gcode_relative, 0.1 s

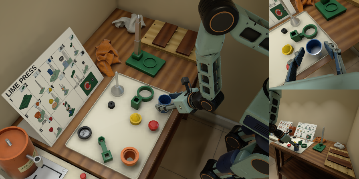R 403 162 65, 68 -8 -73, -12 -99 0, 77. Base. Camera 34 836 1100, 39 -48 -78, -77 -64 1

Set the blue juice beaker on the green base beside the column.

G91 G1 X1.0 Y-0.8 Z-2.7
